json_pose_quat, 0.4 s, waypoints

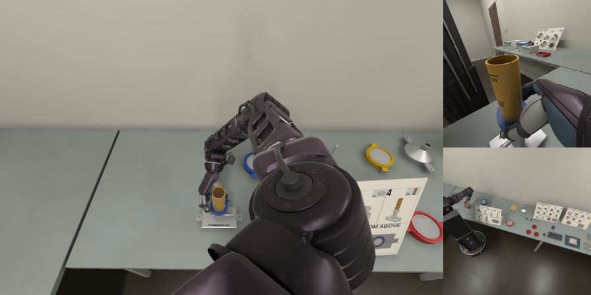R 274 -263 969, -69 19 -70, 27 96 0, 53, tips 12 4 105, 20 69 105, 5 69 105, -9 34 48, -18 34 43. Base. Head -52 53. Camera 97 -61 1641, 38 -47 -80, -78 -62 0
{"arm": {"position": [0.274, -0.263, 0.969], "rotation": [0.383, -0.125, -0.914, -0.051], "gripper": 0.053, "thumb": [0.012, 0.004, 0.105], "index": [0.020, 0.069, 0.105], "middle": [0.005, 0.069, 0.105], "ring": [-0.009, 0.034, 0.048], "little": [-0.018, 0.034, 0.043]}, "base": [0.000, 0.000, 0.000], "head": [-0.901, 0.920]}

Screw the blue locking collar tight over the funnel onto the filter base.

{"arm": {"position": [0.272, -0.266, 0.968], "rotation": [0.336, -0.468, -0.794, -0.194], "gripper": 0.038, "thumb": [0.013, 0.025, 0.103], "index": [0.019, 0.058, 0.104], "middle": [0.005, 0.058, 0.103], "ring": [-0.009, 0.035, 0.047]}}
